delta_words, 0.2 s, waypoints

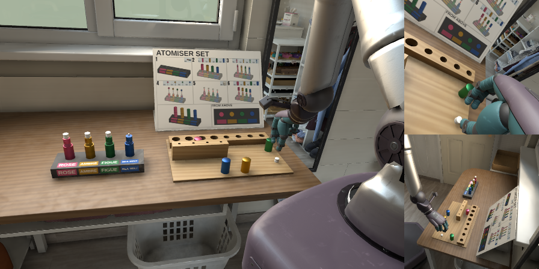R 255 402 721, 0 100 6, 1 -6 100, 24, tips 15 28 125, 23 66 125, 7 67 125, -10 40 66, -21 39 60. Camera 479, 3 47 88, 100 -7 0

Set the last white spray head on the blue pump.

R right 10 down 16 away 1 cw 1 open 1t500500500i500500501m500500500r500500499l500500500
